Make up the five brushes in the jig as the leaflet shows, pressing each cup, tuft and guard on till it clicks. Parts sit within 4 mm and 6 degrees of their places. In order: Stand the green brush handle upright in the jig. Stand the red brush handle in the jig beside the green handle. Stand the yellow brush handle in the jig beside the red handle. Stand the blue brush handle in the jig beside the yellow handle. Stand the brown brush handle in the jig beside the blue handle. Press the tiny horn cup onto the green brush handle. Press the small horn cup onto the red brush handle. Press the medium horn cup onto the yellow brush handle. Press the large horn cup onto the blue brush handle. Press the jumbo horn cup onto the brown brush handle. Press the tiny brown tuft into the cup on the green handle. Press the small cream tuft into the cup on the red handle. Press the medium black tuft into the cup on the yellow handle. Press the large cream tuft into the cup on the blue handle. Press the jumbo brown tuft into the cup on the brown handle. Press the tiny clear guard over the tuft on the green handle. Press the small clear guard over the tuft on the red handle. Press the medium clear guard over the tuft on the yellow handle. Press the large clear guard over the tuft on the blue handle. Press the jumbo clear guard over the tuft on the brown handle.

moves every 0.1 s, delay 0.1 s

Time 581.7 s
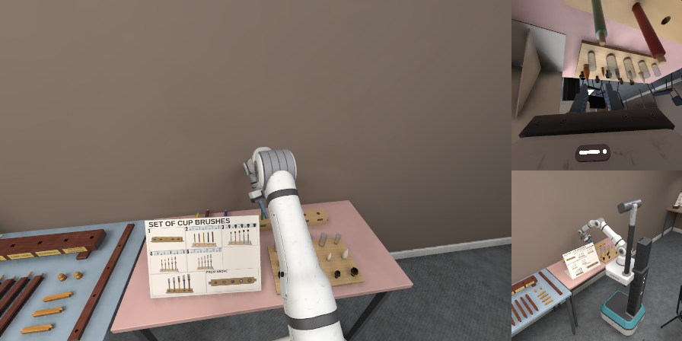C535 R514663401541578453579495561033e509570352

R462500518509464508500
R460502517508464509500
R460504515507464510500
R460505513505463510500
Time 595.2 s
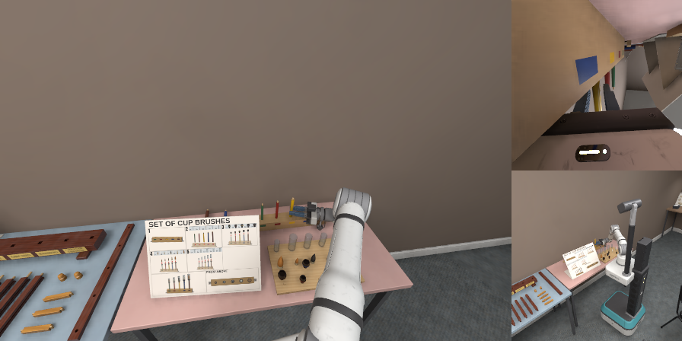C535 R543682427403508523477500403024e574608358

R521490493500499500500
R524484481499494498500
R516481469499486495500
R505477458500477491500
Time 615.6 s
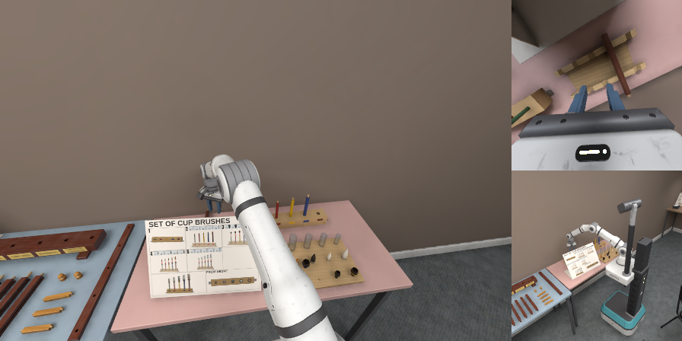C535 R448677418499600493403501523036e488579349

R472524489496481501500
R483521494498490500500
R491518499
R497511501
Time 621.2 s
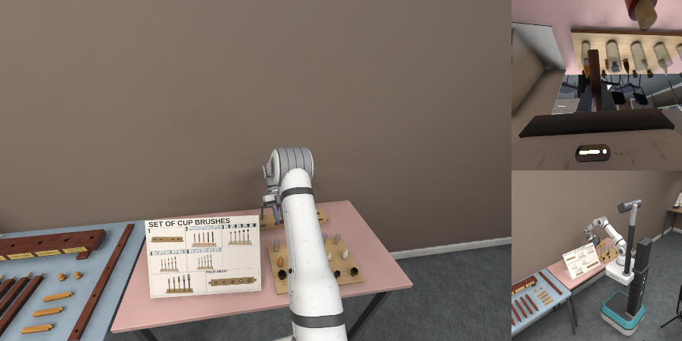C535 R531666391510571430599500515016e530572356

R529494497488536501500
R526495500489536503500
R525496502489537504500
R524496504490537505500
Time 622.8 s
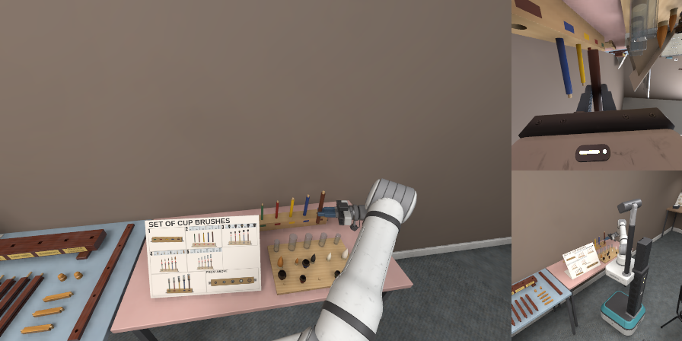C535 R573666410405518525475499403016e589591344

R519513509
R510509504500501500500
hold
hold
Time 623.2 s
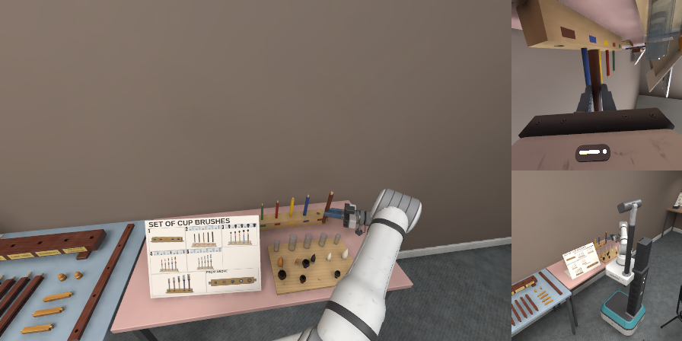C535 R582671415408515537463500407016e593598343

hold
hold
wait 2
R499499510
R499499521
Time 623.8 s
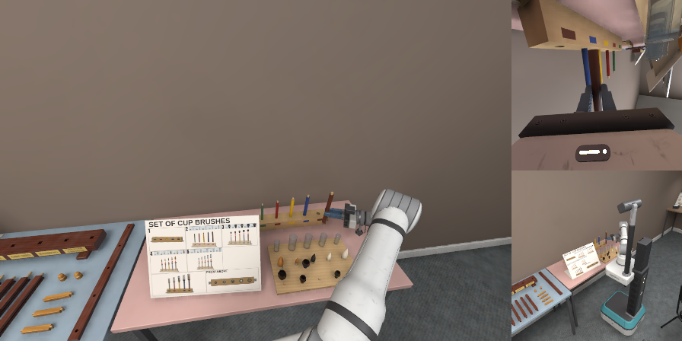C535 R582671415408515537463500407016e593598343

R497499532
R497499537
R497501533
R498503525
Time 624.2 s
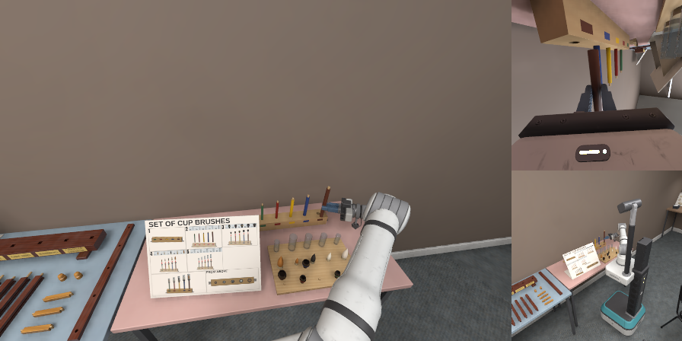C535 R581671426408515536464500407016e591605347

R499506513
R500506505
R500507500
R500507500
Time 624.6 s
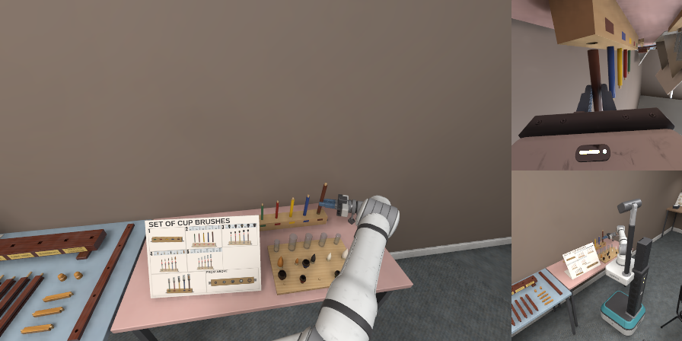C535 R580673433408515537463500407016e589612349

R500507500
R500507500
hold
hold
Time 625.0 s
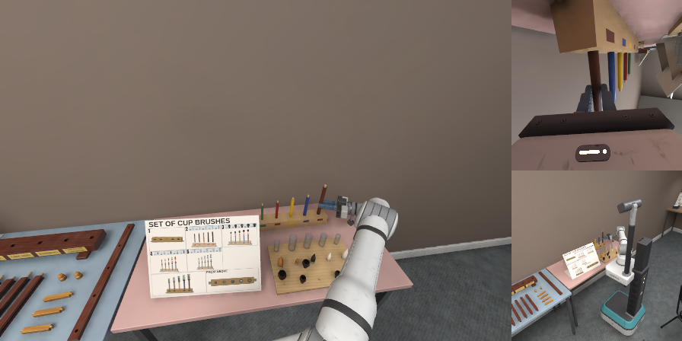C535 R580676433408515537463500407016e590615350

R500500500
hold
hold
R500505499
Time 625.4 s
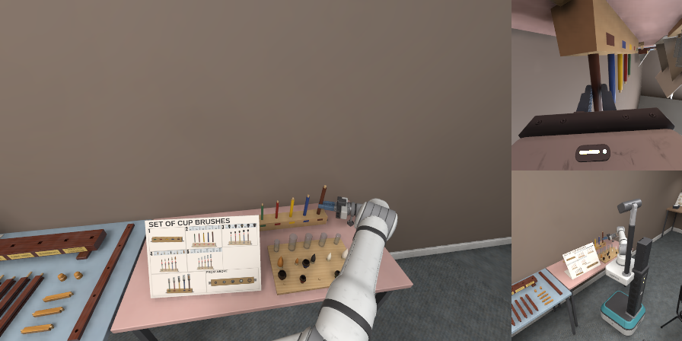C535 R580676433408515537463500407016e590615350

R500512499
R500517500
R500517500
R500515500
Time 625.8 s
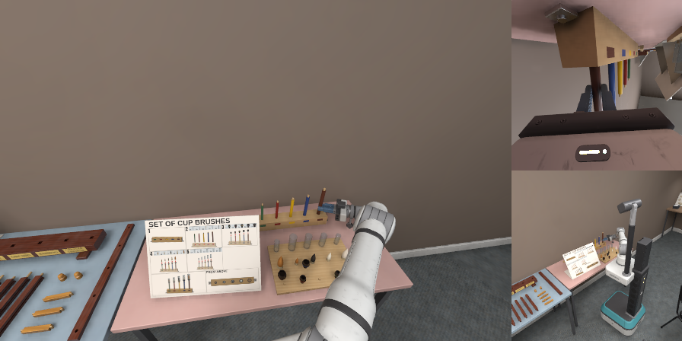C535 R580682433408515536463500407016e590620350

R500513500
R500509500
R500506500
hold
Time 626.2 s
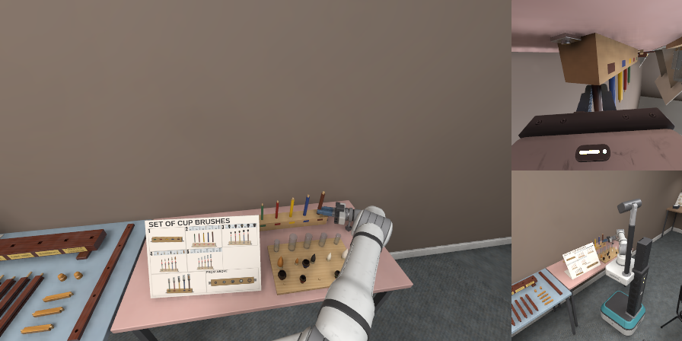C535 R581686433408515537463500407016e590624350

R500502499500500500511
hold
hold
R500499500
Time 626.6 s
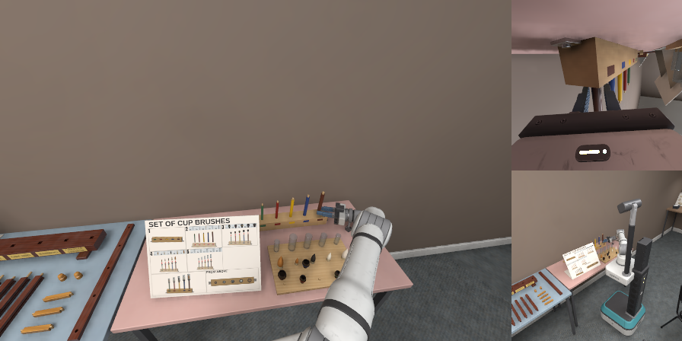C535 R581687433408515537463500407027e590625350

hold
hold
hold
R510494496500500500511
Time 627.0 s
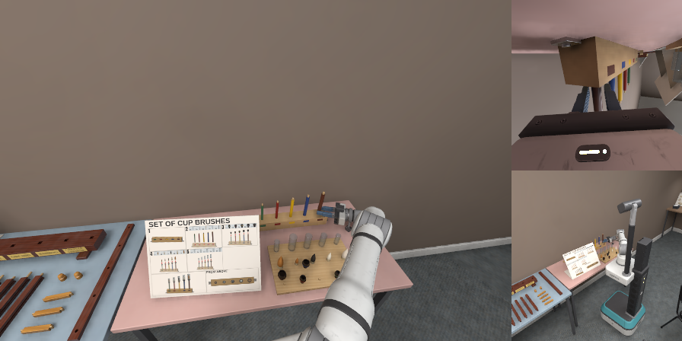C535 R581686433408515537463500407027e590625350

R519489490500499499500
R522485480499496496500
R515484471497490492500
R505484461496481487500
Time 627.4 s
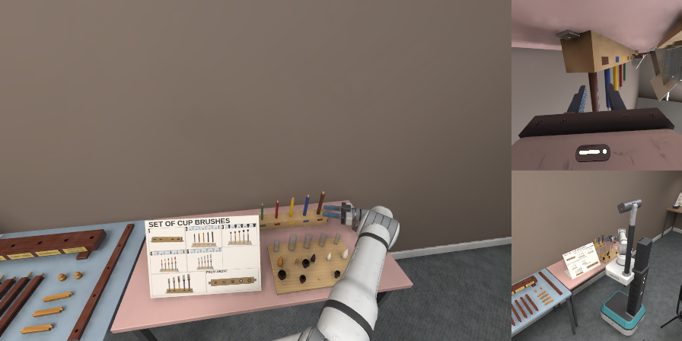C535 R587681425407520531469500405038e593619347

R498486455496474481500
R494489452497471478500
R493490453499470477500
R495492454502469477500
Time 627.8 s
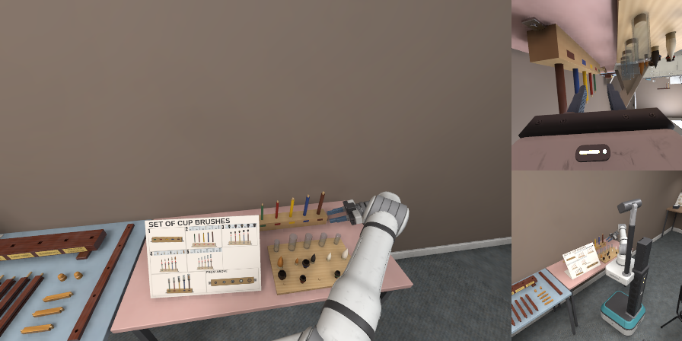C535 R586677407412547496505500400038e590601347

R497494457504469477500
R498497458506469478500
R498499460508469479500
R499501463510469479500
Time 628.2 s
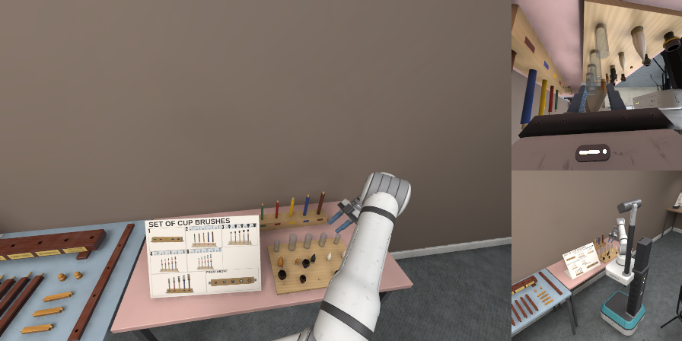C535 R586675392434569472540501408038e583585346

R500502465512469480500
R500504468515469482500
R500506470517469484500
R499508472518470486500
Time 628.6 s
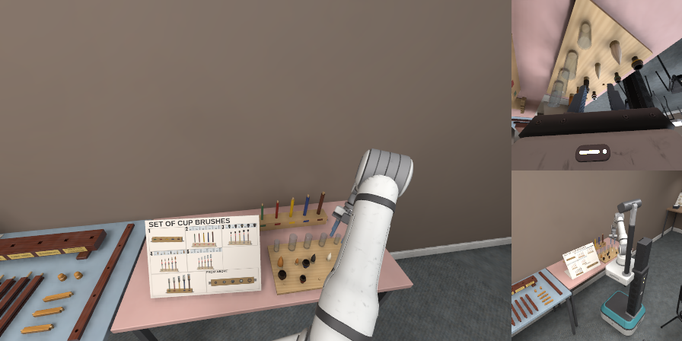C535 R586677379468588466574501433038e572565340

R499510472519470488500
R497514467520471490500
R495518462520472492500
R494520464518476495500
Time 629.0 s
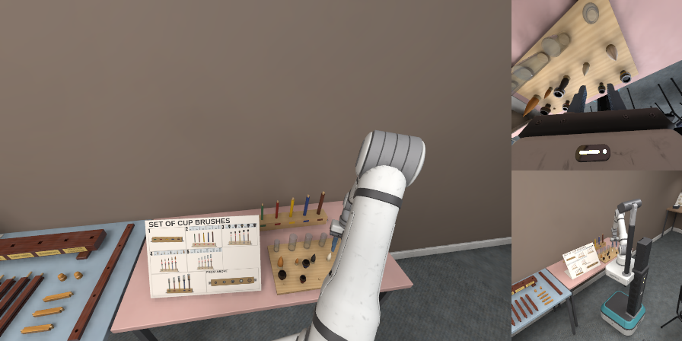C535 R585682366494599484595501469038e564550330

R495520471514481497500
R497519481508490498500
R498517488
R499510495
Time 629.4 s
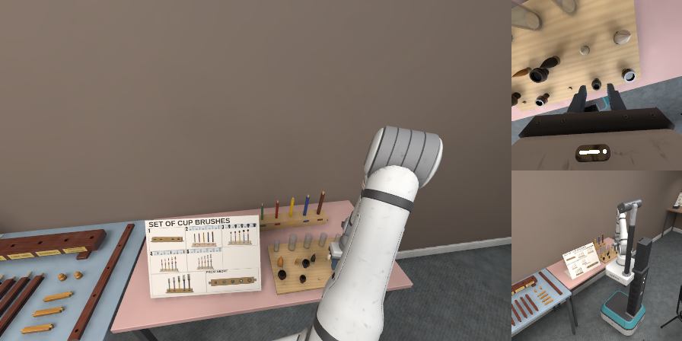C535 R583691355500600500600500491038e565546326

hold
R500500500
hold
hold
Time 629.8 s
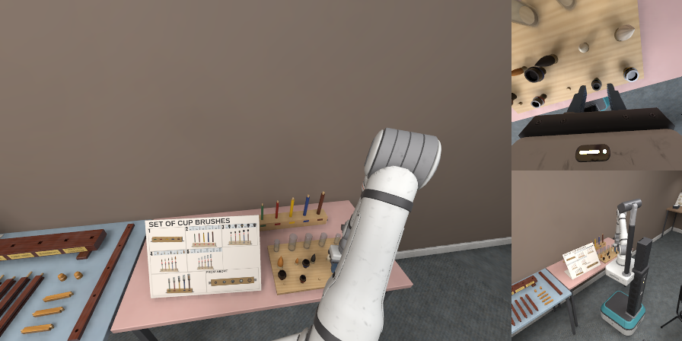C535 R583692355500600500600500491038e565547326

R499510499
R499519498
R499519498
R500512500
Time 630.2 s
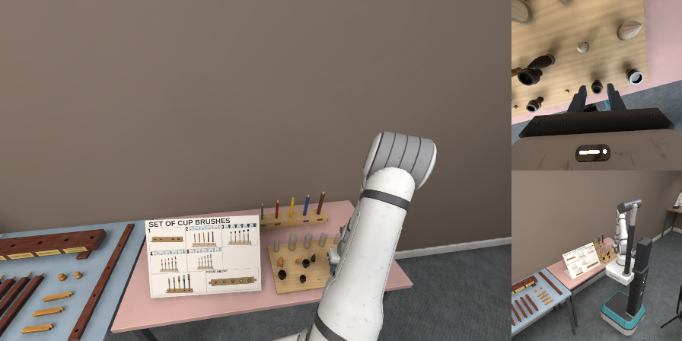C535 R582697354500600500600500491038e567550328

hold
R500502500
hold
R500500499500500500462
hold
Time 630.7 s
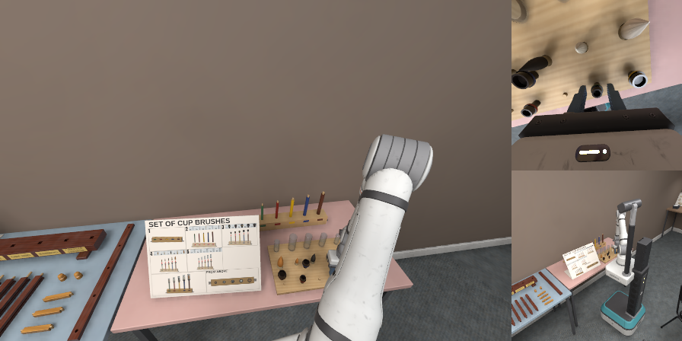C535 R582699354500600500600500491038e568552330

hold
hold
hold
hold
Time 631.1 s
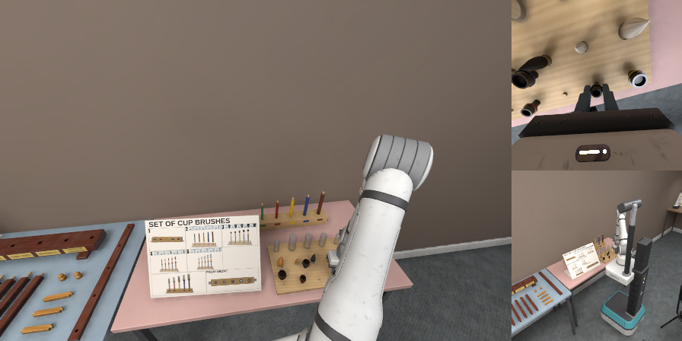C535 R582699354500600500600500491021e568552330

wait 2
R500487501
R498474503
R489463510
R479461518
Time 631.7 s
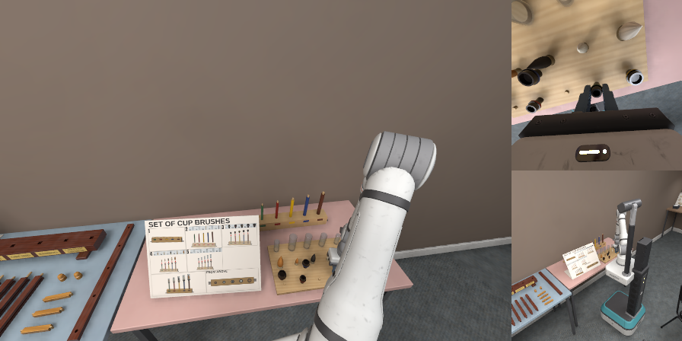C535 R582692355500600500600500491021e563546326

R470463528
R463467534
R457470539
R453472543
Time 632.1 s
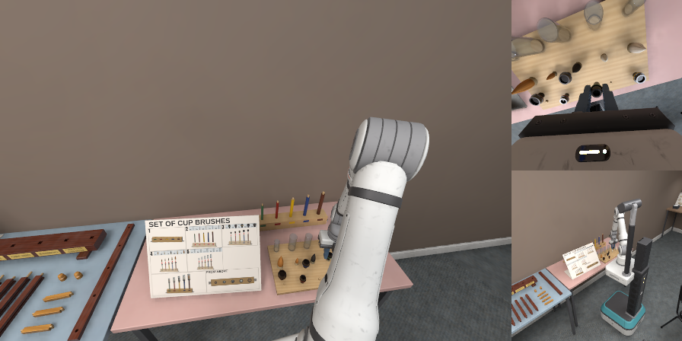C535 R571679364501600500600499491021e553540323

R452473545
R451474546
R450476546
R450478546
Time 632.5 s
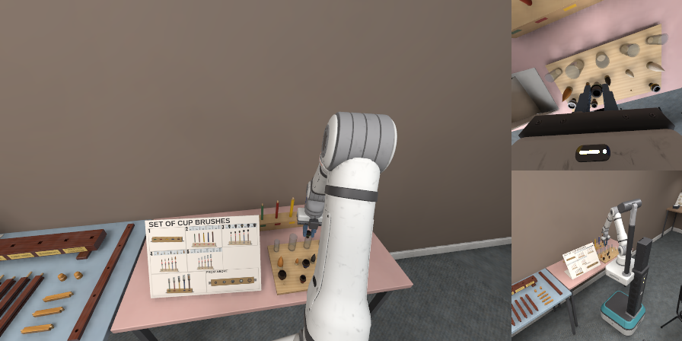C535 R549666384501600500600499491021e538539325

R449481547
R449483547
R449486547
R451488545
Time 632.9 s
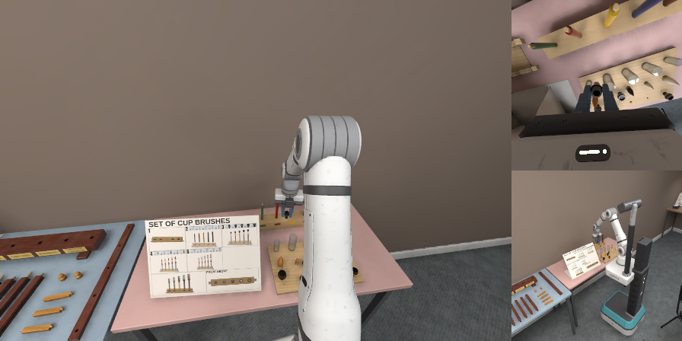C535 R531659400500600500600500491021e530542330

R455492541
R461496535
R473503525
R484507515
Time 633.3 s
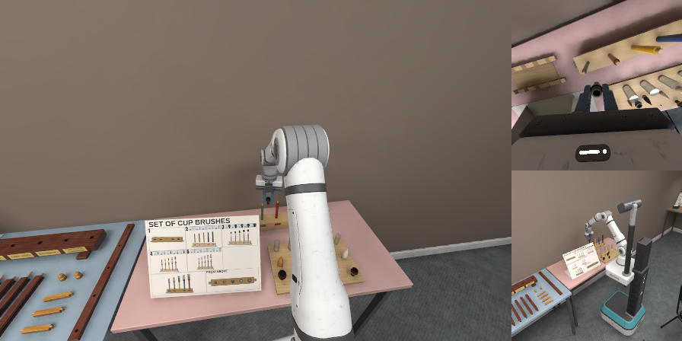C535 R512656417500600500600500491021e522550338

R493506507
R498502502500499500500
hold
hold
